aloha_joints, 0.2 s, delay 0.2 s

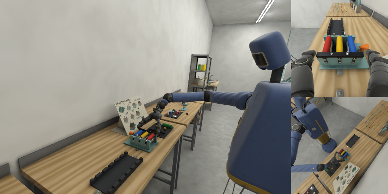R joints 79 46 -85 104 -42 28 152, 739 8 963, -12 84 -53, 99 11 -6, 152, tips 0 -86 179, 15 90 179, -15 101 174. Torso joints 656. Base. Camera 124 909 1455, 58 -79 -21, -80 -60 5
[1.384, 0.801, -1.492, 1.817, -0.734, 0.487, 2.658, 1.00, 0.000, -0.086, 0.179, 0.015, 0.090, 0.179, -0.015, 0.101, 0.174, 0.656, 0.000, 0.000, 0.000]

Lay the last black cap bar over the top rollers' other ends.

[1.393, 0.802, -1.480, 1.823, -0.745, 0.492, 2.672, 1.00, 0.000, -0.091, 0.177, 0.015, 0.090, 0.178, -0.015, 0.092, 0.178, 0.656, 0.000, 0.000, 0.000]
